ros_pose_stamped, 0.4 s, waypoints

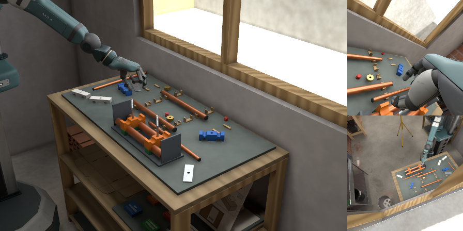R 555 514 192, 13 22 -97, 75 61 24, 27, tips 15 18 124, 16 76 125, 6 44 74. Base. Camera 1819 -240 853, -71 52 -47, 59 80 -1
pose: {position: {x: 0.5555, y: 0.5137, z: 0.1920}, orientation: {x: 0.421, y: 0.898, z: 0.127, w: 0.010}}
gripper: {position: 0.0267}
thumb: {thumb_x: 0.0154, thumb_y: 0.0180, thumb_z: 0.1242}
index: {index_x: 0.0157, index_y: 0.0756, index_z: 0.1249}
middle: {middle_x: 0.0062, middle_y: 0.0437, middle_z: 0.0737}
base: {forward: 0.0000, left: 0.0000, turn_left: 0.000}

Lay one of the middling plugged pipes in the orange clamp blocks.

pose: {position: {x: 0.5396, y: 0.5552, z: 0.1782}, orientation: {x: 0.304, y: 0.945, z: 0.087, w: 0.087}}
gripper: {position: 0.0269}
thumb: {thumb_x: 0.0155, thumb_y: 0.0180, thumb_z: 0.1242}
middle: {middle_x: 0.0057, middle_y: 0.0435, middle_z: 0.0740}
base: {forward: 0.0003, left: 0.0000, turn_left: 0.000}
